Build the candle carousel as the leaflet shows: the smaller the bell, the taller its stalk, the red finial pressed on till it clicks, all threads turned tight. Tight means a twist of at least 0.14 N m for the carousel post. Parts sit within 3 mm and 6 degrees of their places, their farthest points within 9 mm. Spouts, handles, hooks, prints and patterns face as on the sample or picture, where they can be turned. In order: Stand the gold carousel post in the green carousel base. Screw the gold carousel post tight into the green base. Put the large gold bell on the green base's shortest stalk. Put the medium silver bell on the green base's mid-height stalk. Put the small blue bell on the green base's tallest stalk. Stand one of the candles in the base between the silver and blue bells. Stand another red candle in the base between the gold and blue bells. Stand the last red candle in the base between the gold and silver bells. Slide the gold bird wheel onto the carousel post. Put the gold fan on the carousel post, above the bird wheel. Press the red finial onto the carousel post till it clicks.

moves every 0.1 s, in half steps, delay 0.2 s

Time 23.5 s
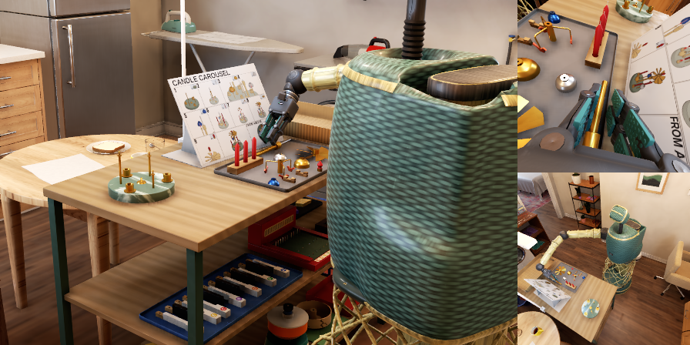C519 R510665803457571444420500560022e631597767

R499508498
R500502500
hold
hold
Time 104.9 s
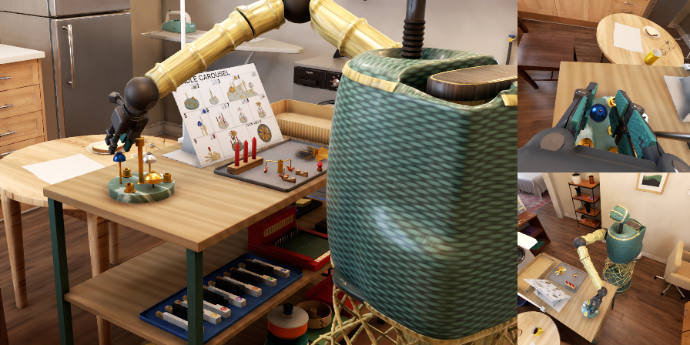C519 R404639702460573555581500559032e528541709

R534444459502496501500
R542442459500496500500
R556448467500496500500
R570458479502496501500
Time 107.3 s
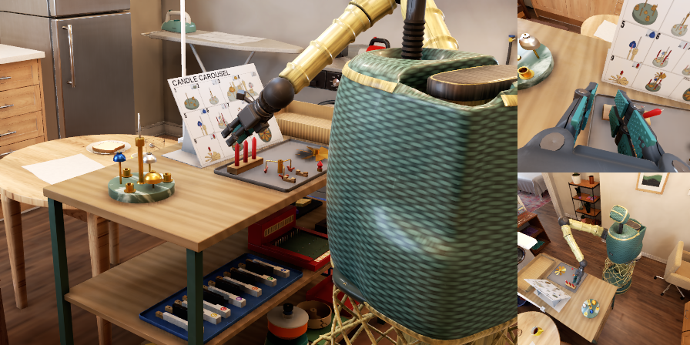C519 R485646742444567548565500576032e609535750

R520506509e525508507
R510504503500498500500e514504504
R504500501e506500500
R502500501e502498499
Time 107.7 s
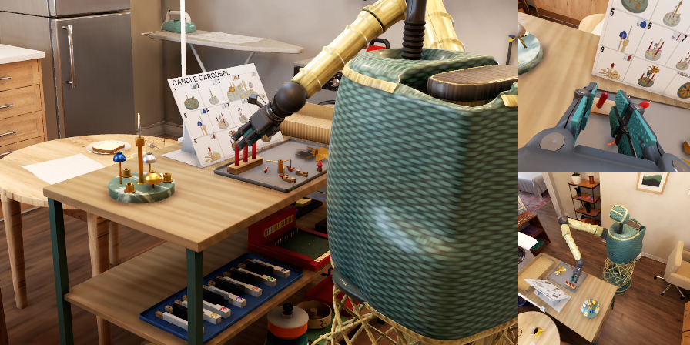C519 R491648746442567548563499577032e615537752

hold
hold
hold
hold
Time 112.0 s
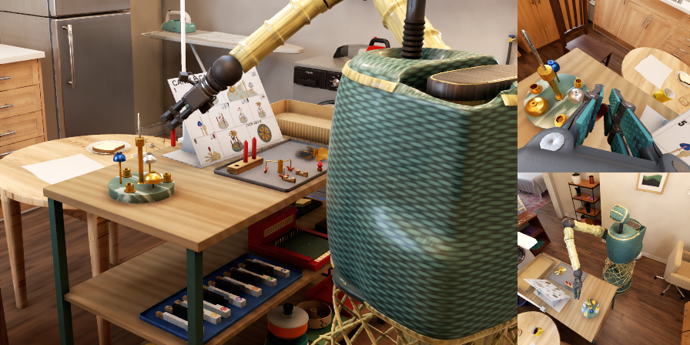C519 R432630731427567513518500598013e571520728

R418496464502476501500
R425514470500474500500
R436532475499474502500
R449546480499476502500e453554512
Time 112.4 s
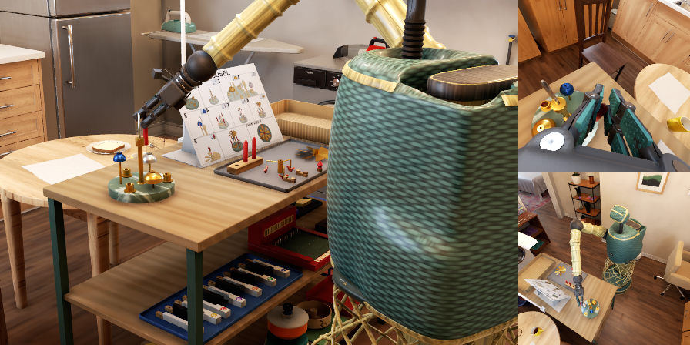C519 R414630723426567499499500600013e549515707

R466548489499480502500
R475538491500486500500
R486522492500490500500
R493512494
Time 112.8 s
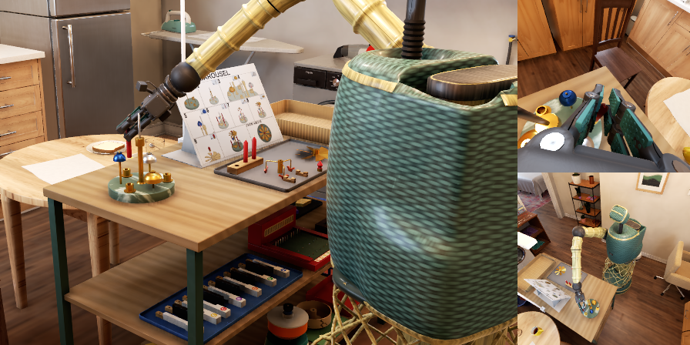C519 R406639720427567488483500599013e540525708

hold
hold
hold
hold
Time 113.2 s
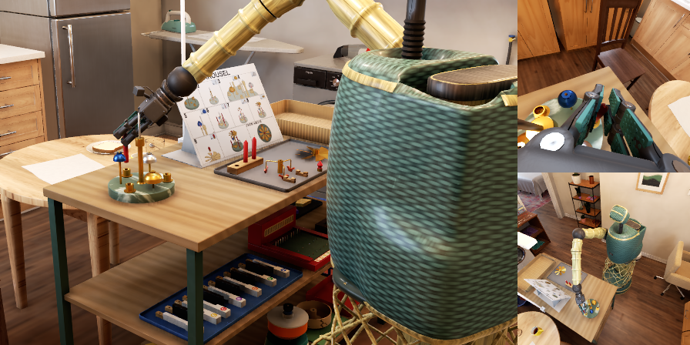C519 R405641719427567486481500598013e539526709

R500502500
R500508500
R501514498
R499518498
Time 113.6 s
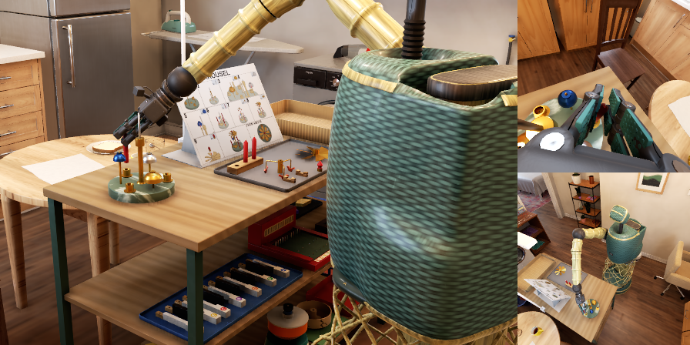C519 R405641719427567486481500598013e539527709

R500520500
R500522500
R500522500
R500522500
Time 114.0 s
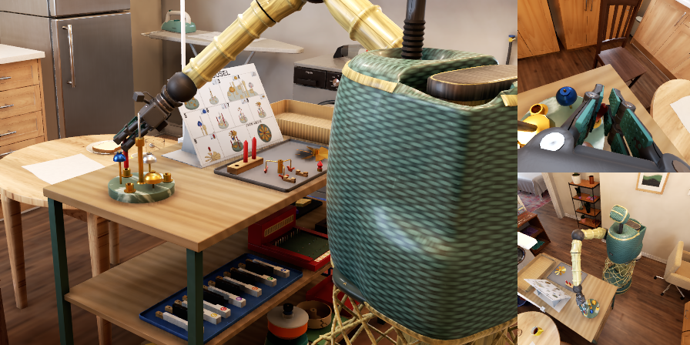C519 R404646719427567486481500598013e539530712

R500520500
R501522498
R501524498
R500520500
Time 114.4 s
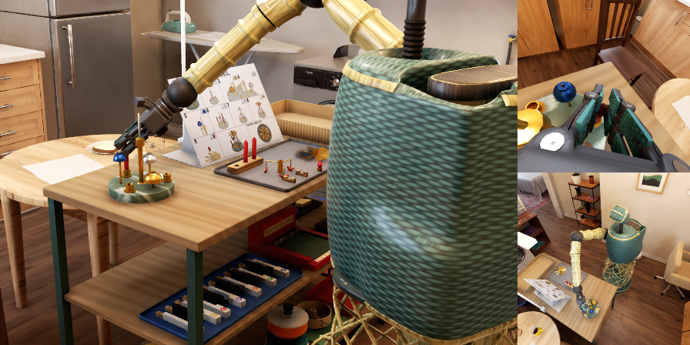C519 R405649719427567486481500598013e539534715

R500510500
R500506500
R500504500
R501502498
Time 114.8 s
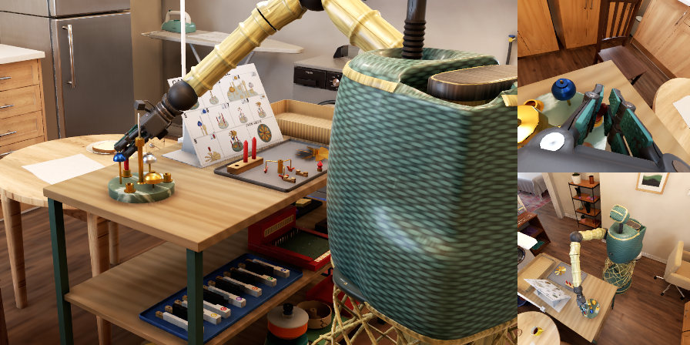C519 R405651719427567486481500598013e539535716

hold
hold
R500500500501498498515
hold
hold
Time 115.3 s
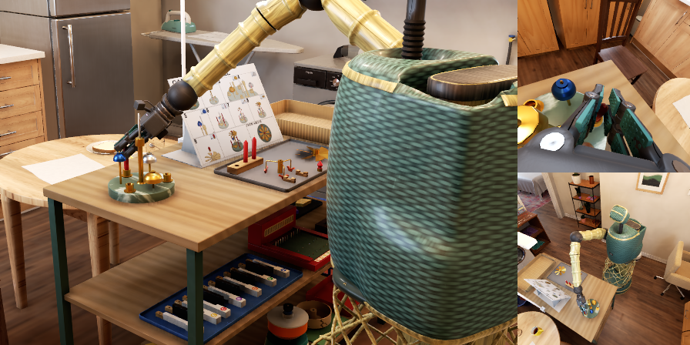C519 R405651719427567486481500598013e538534715

hold
hold
hold
hold
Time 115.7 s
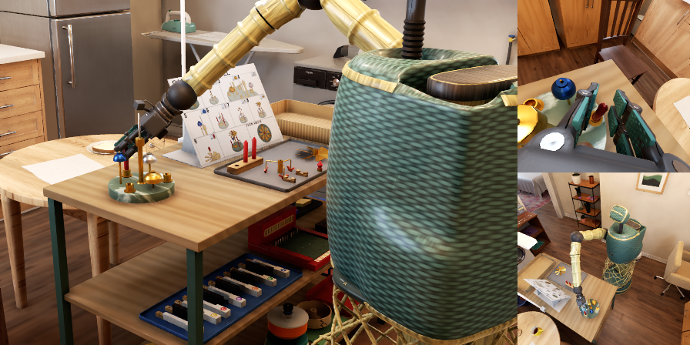C519 R405651719427567486481499598028e538534715

hold
R502498499500500500504
R506496500
R514488502
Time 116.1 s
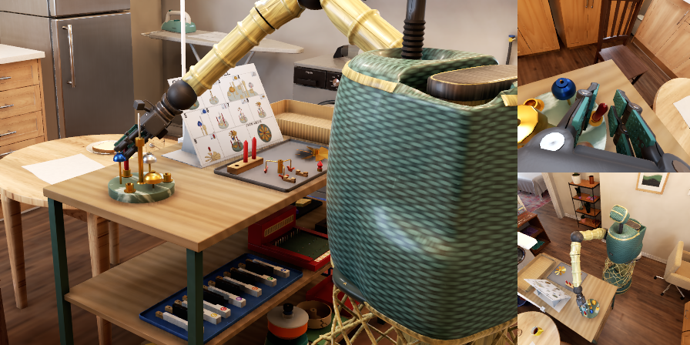C519 R405651719427567486481499598029e538534715

R524478504500502500500
R539466508500506500500
R552458514500510500500
R567460520498516499500
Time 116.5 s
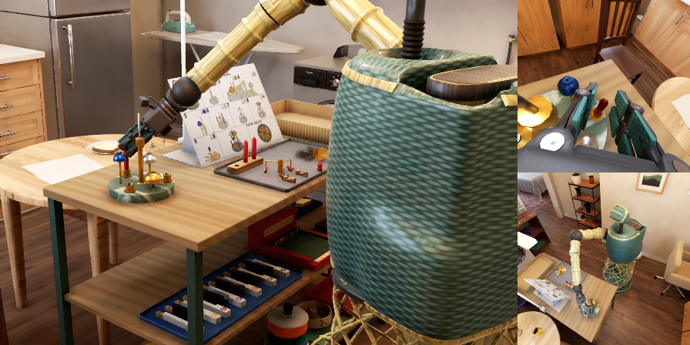C519 R410646720427567488483499598032e544529716

R576466524498522499500
R585480531500524500500
R590492536500526500500
R595500540498526499500e611534581
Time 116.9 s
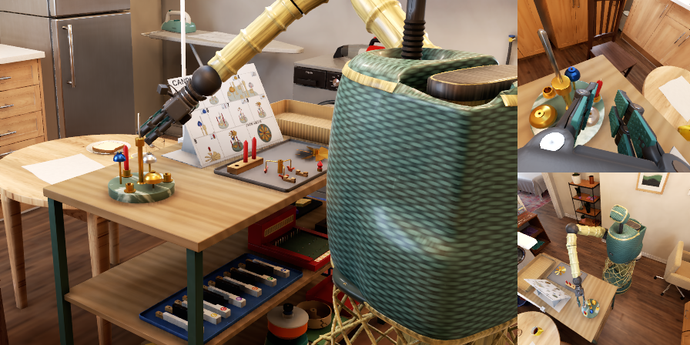C519 R426638725426567499498499600032e564526729

R595502540501526498500e602526560
R596502538501528498500e596526552
R597504540500528500500e592522543
R596504544500528500500e589516532
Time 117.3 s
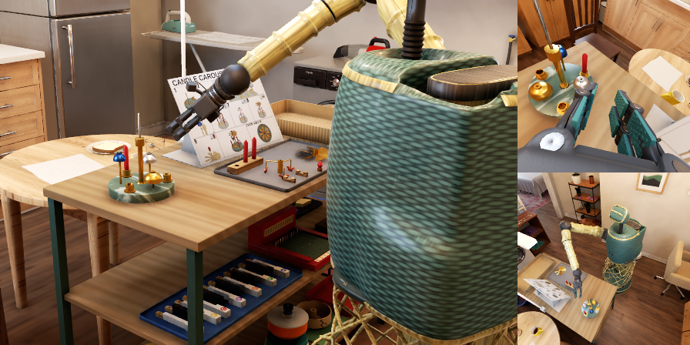C519 R447638734427567514519499598032e588533745

R596504542499528498500e585514522
R597502540499528498500e582510518
R597504540501528498500e579508513
R593510541501528498500e570510510
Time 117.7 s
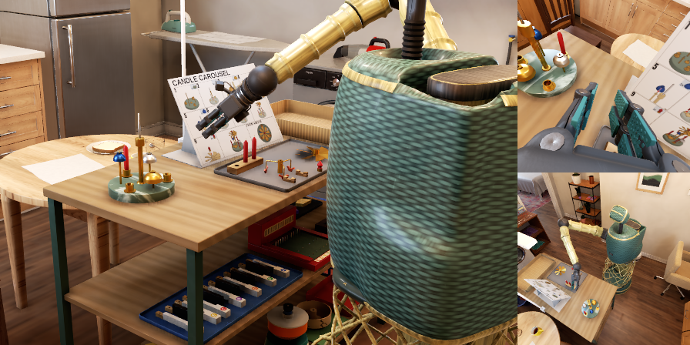C519 R469638743432567529539500592032e608537751

R585518537501530498500e560514510
R576524533501530498500e547518510
R565532528501528498500e530524512
R550532522500524500500e518520511
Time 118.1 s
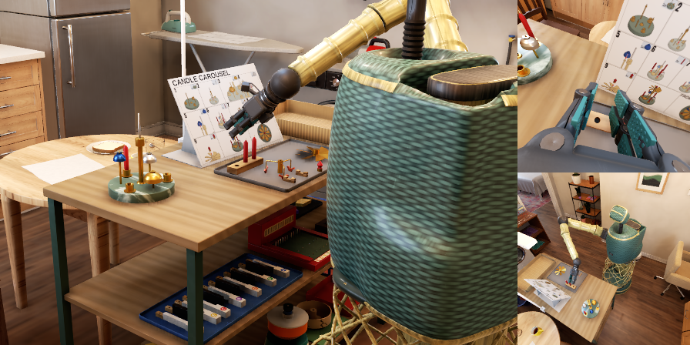C519 R488642751440567543558500581032e623541754

R535530516500518500500
R521520508501512498500
R511510505
R504504501
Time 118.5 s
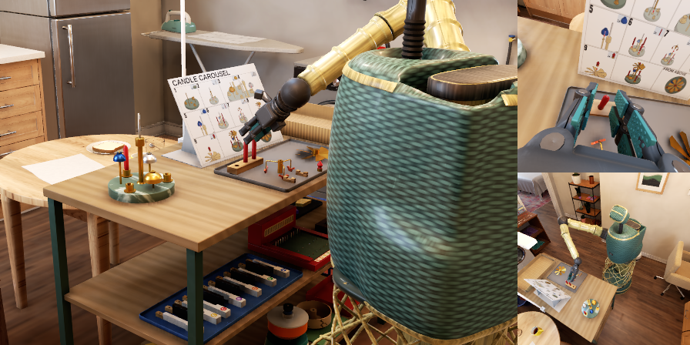C519 R497647755446567551569500573032e626545756

R502502501500502500500
hold
hold
hold
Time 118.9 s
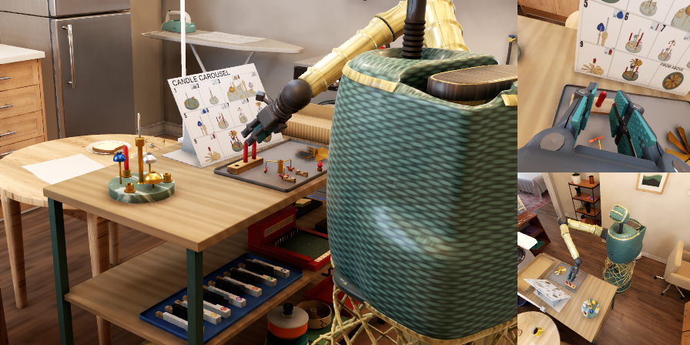C519 R498648755447567552570500572032e626545756

hold
R496502501
R492508506
R487516511
R484522514
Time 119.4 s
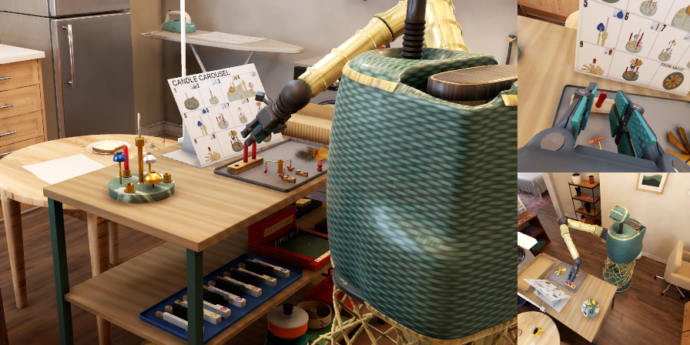C519 R497649756447567552570500572032e625546756

R483524516
R483520518
R484520514
R487516511
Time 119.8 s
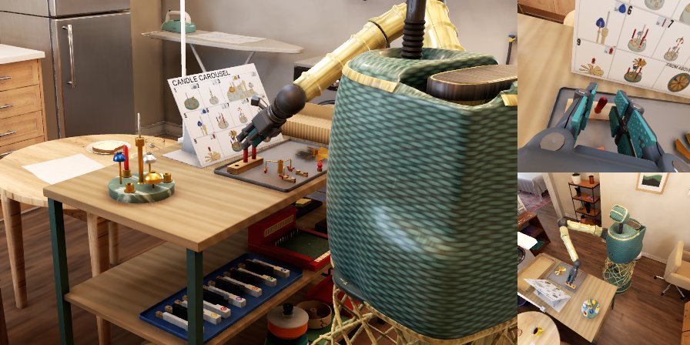C519 R493654760447568552570500572032e621549758

R490510506
R495506503
hold
hold
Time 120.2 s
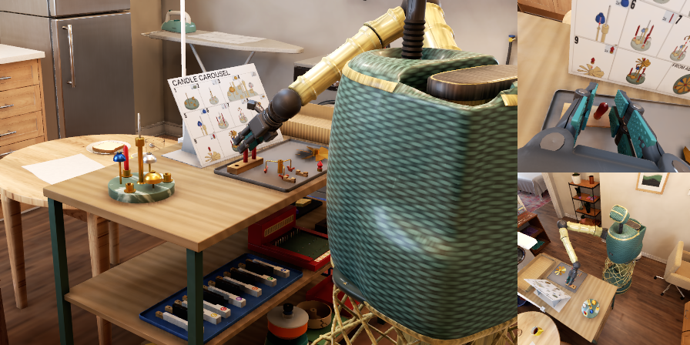C519 R491656761447568552570500572032e618551758

hold
R500498500500500500468
hold
R498500499
hold
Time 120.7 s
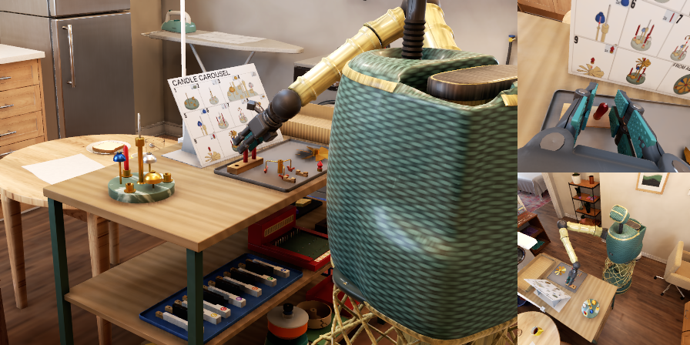C519 R491656762447567552570500572024e619551758

hold
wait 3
R500498500
R500494500
R500482500
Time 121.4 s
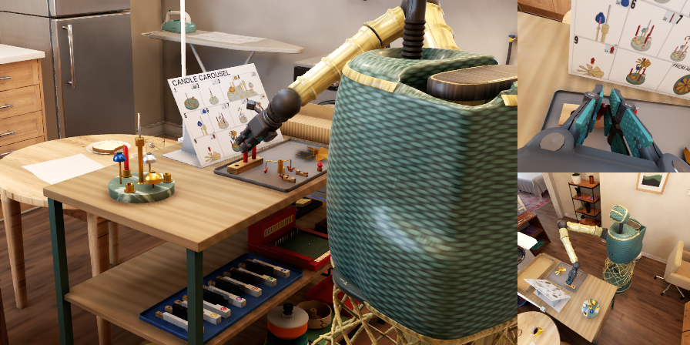C519 R491656762447568552570500572013e618551758

R501472498
R499460498
R495452495
R488452484501498498500
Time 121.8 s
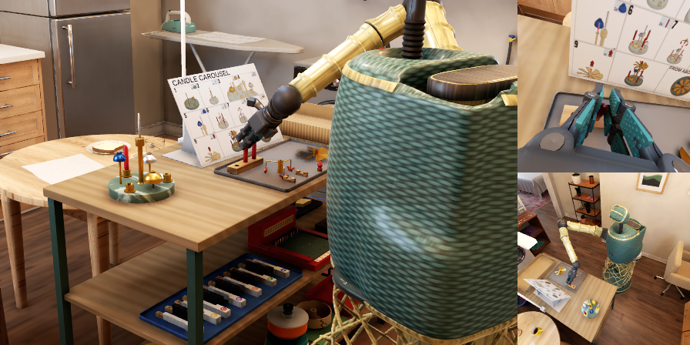C519 R491652762447568552570500572013e620547757

R477456471501494498500
R462464455500490500500
R450470439500488500500
R443478427500488500500
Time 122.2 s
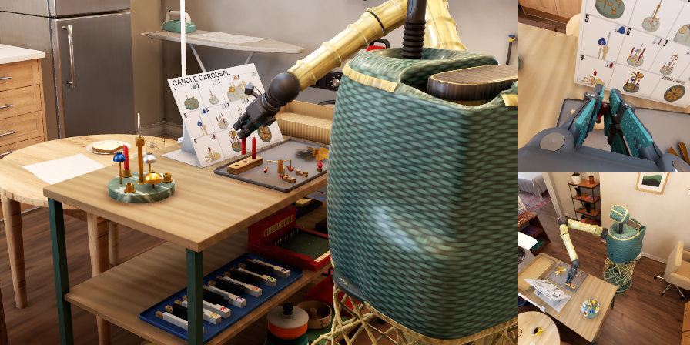C519 R487642757446568550568499574013e618540753

R436480421500486500500
R435482419500484500500
R437480419499484502500
R435480419499484502500
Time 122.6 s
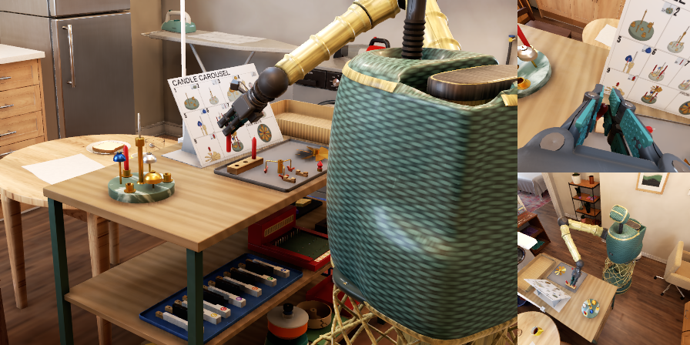C519 R474637741442568545560499580013e604535750

R434480421500484500500
R435480419500484500500e434478468
R437480419499484502500
R437480419499484502500
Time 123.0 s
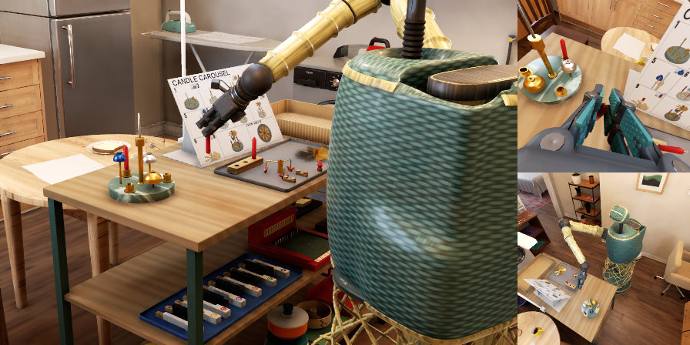C519 R460633724437568538550499586013e589531744

R436480421500484500500
R436482421498486499500
R436482421500486500500
R433492431500484500500
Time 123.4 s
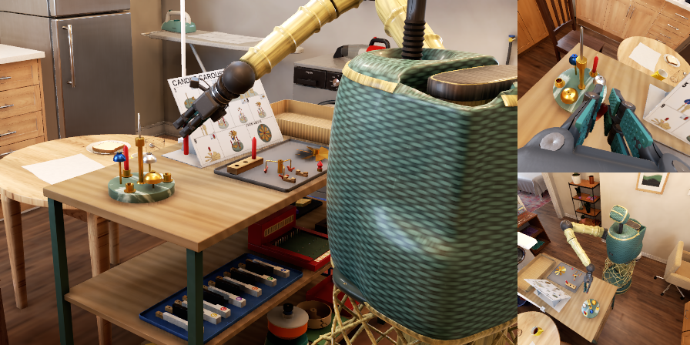C519 R446629706433568530540499592013e575528737

R432504443499484502500
R430522459499484502500
R429534473499486502500
R431542486499486502500
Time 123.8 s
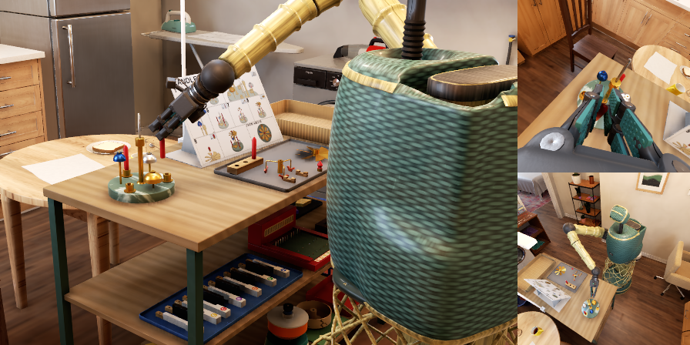C519 R431628692430568522529499596013e561530731

R438544494500486500500
R451538497500488500500e463530492
R465528499499490502500e472522495
R480516499e485516500
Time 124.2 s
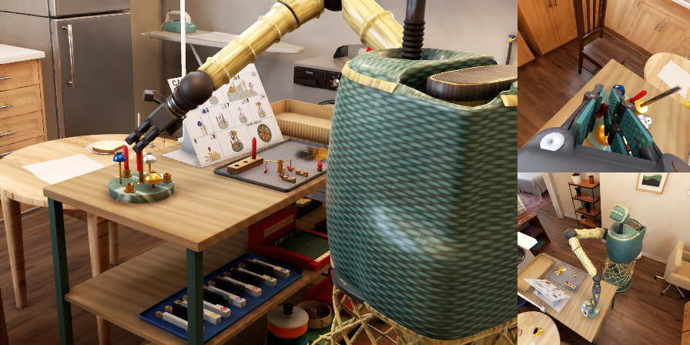C519 R417637689428568515519499598013e550538728

R491506502500498500500e494508500
hold
R500500500
hold
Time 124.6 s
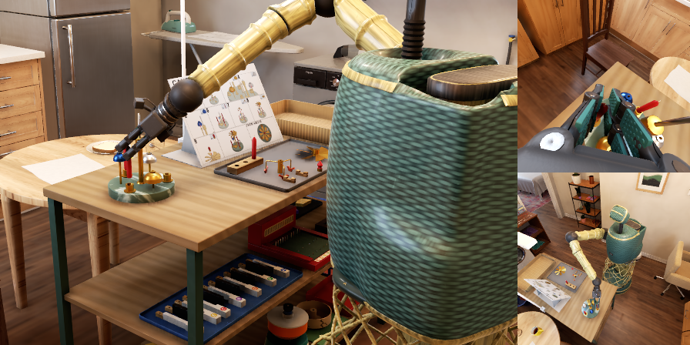C519 R413640688427568512516500599013e548540728

hold
R500504500
R500506500
R499512502
R499518502
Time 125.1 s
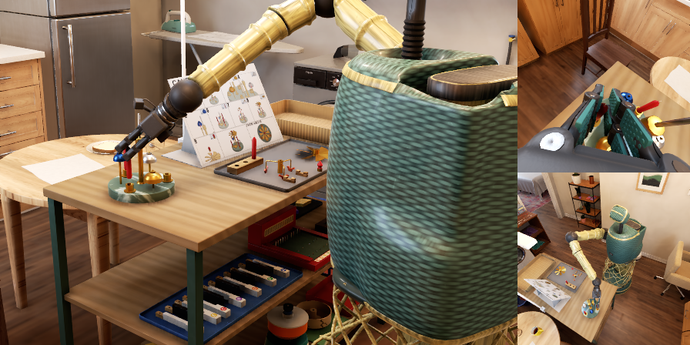C519 R413641688427568512516500599013e547541728

R500522500
R500522500
R500522500
R500522500
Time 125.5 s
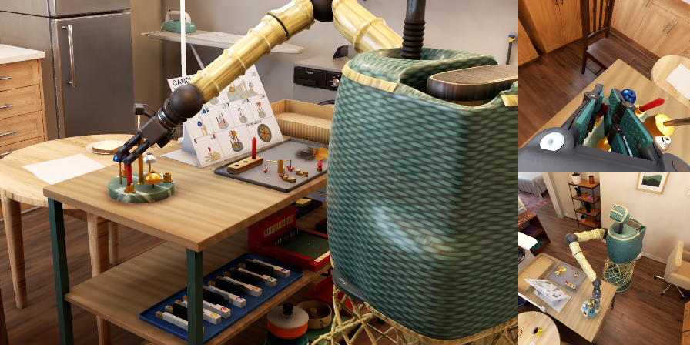C519 R412646689427568512516500599013e546544730

R500522500
R500522500
R500522500
R500518500
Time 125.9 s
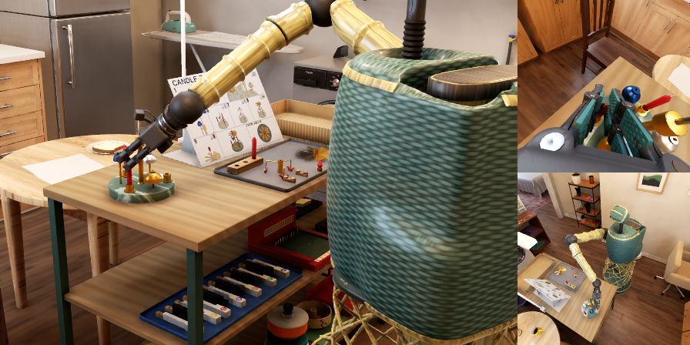C519 R413649688427567512516500599013e545548731

R500510500
R500508500
R500506500
R500504500
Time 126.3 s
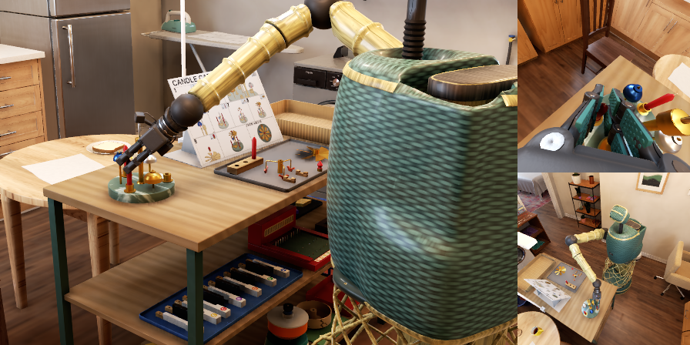C519 R413650688427567512516500599013e545549731

hold
hold
R500504500500500500515
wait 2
R500498500
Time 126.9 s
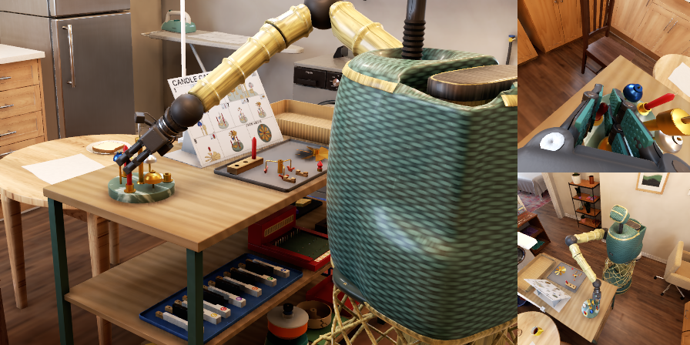C519 R413650689427567512516500599028e545549732

hold
hold
hold
R502498499500500500504
R505494497
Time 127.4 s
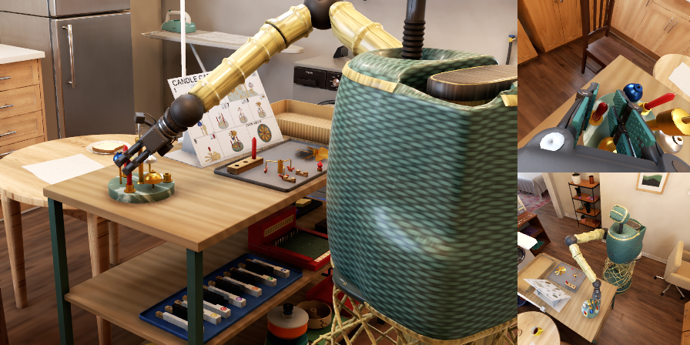C519 R413650689427567512516500599028e545549731

R513486497
R524480496
R536468495501502498500
R548458500501506498500
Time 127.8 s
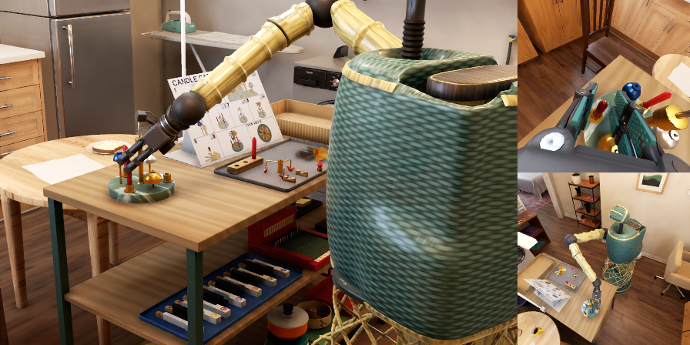C519 R416648688427567512516500599032e548547732

R558458509500510500500
R566466524498514499500
R568482547498516499500
R568492563501516498500e563482527
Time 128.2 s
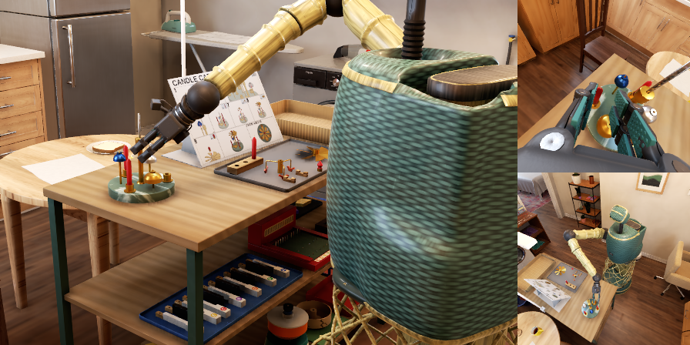C519 R428639690428568517523500597032e558539735

R570500572501516498500e565488528
R569504576501518498500e568494530
R570506579500518500500e568500530
R568504578500518500500e569498529
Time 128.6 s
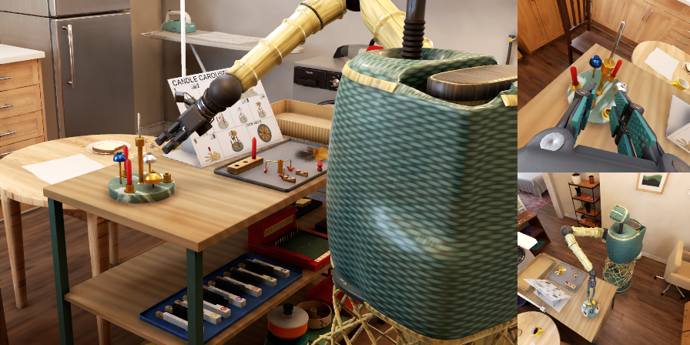C519 R443639705431568525535500594032e573537741

R571506577501518498500e571500527
R569506576501516498500e570504525
R568506578501516498500
R570504580501518498500
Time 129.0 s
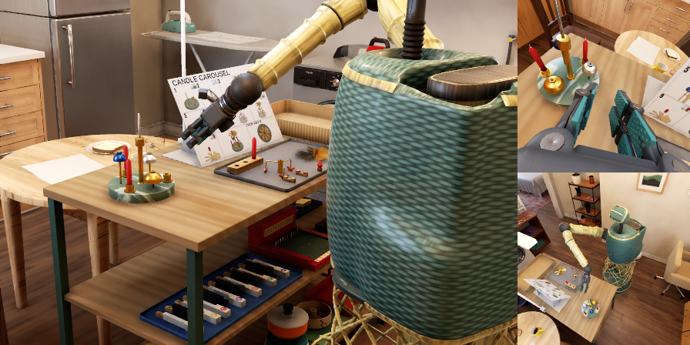C519 R458640722435568534546500589032e589538748

R570504579501518498500
R569504576500518500500
R569506576500518500500
R569506576501518498500
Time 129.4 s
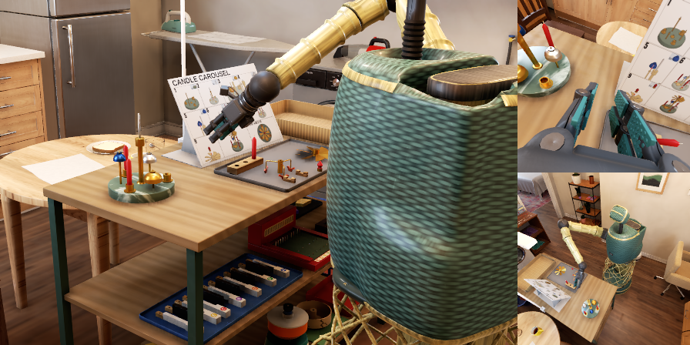C519 R474641740440568542557500582032e605539752

R569506576501518498500
R564506571500516500500
R561510566500516500500
R556510556501516498500
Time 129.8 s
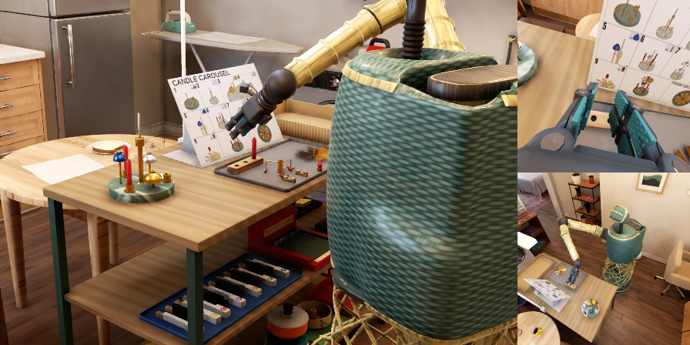C519 R489642756446569549567500574032e621542754

R545512543501514498500
R534510530501512498500
R520506518500508500500
R510502509500504500500
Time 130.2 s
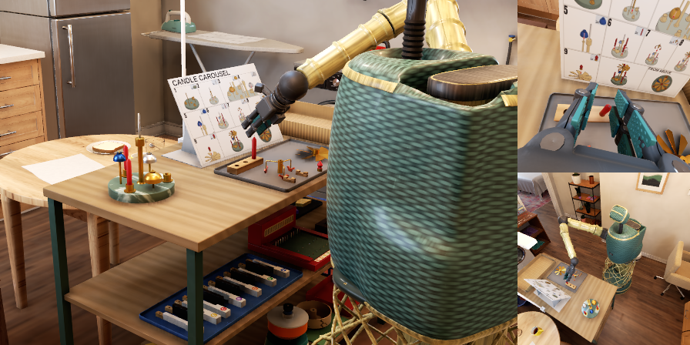C519 R499645766452569554574499567032e630544755

R503502503
hold
hold
hold
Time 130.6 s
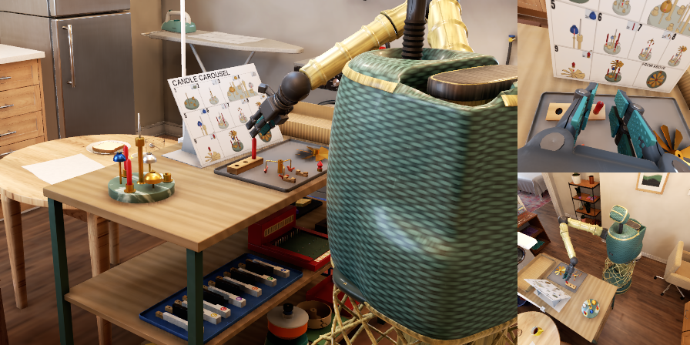C519 R501645768453569555575499566032e631545755

hold
hold
R499500498
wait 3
R498504501
